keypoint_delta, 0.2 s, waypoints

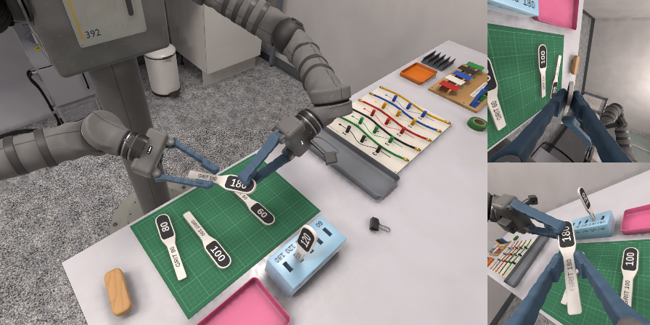R -51 503 407, 93 32 -17, -29 38 -88, 19. L 33 485 387, -71 49 -51, -43 -87 -24, 7. Camera 650, 4 74 67, 100 -5 0

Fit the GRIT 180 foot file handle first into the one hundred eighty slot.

R501499500505495515493509482 L499500500504505501498494497
